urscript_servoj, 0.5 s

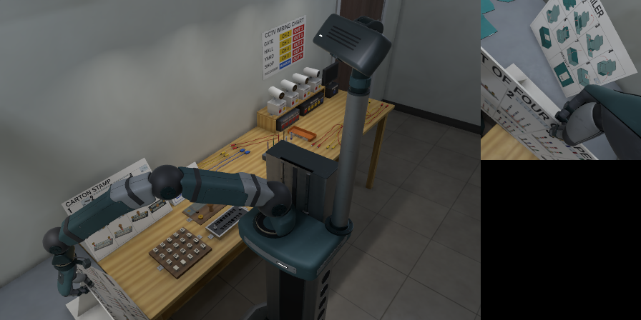R joints 34 58 59 57 -34, 575 -361 265, -53 -4 -85, 85 -5 -53, 0, tips 15 38 124, 21 51 126, 4 52 126. Torso joints 779. Base. Camera 709 506 1243, -57 -57 -59, -67 74 -6
servoj([0.6008, 1.0120, 1.0321, 0.9902, -0.5862])
rq_move(255)
set_thumb([0.015, 0.038, 0.124])
set_index([0.021, 0.051, 0.126])
set_middle([0.004, 0.052, 0.126])
set_torso([0.779])
set_base([0.000, 0.000, 0.0000])

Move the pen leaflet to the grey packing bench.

servoj([0.6024, 1.0127, 1.0312, 0.9904, -0.5877])
rq_move(168)
set_thumb([0.015, 0.023, 0.124])
set_index([0.021, 0.075, 0.124])
set_middle([0.004, 0.069, 0.126])
set_base([0.000, 0.000, 0.0003])
